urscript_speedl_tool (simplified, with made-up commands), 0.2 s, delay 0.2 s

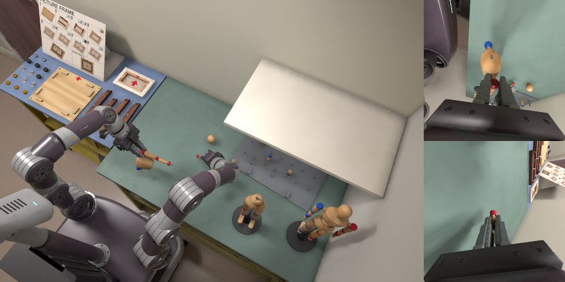R -36 1224 530, -49 63 60, -51 -77 39, 11. L -278 1099 490, 42 88 -23, 33 9 94, 20. Base. Camera 1284, 0 90 44, 100 0 0

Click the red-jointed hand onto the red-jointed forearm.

right: speedl(in_tool([0.096, 0.025, -0.019, -0.53, 0.07, 0.45]), a=5)
right: rq_move(255)
left: speedl(in_tool([0.001, 0.003, -0.001, 0.00, 0.00, 0.00]), a=5)
left: rq_move(255)
set_base([0.000, 0.000, 0.00])
